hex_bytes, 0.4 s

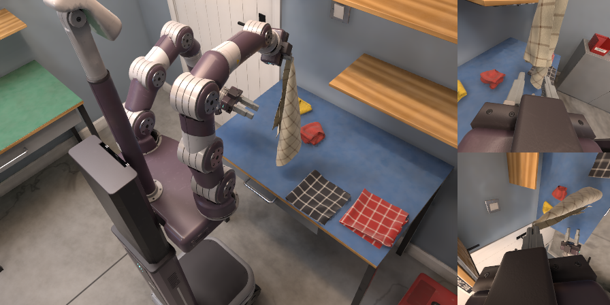R 112 718 988, 40 72 56, -30 69 -66, 1. L 0 1033 1078, 85 32 -43, -45 -1 -89, 37. Base. Camera 2066, -7 76 65, 100 9 0

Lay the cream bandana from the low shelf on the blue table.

7FA7DF82C7E7888888FFF80B8B186AA457EE73A9A6800800800
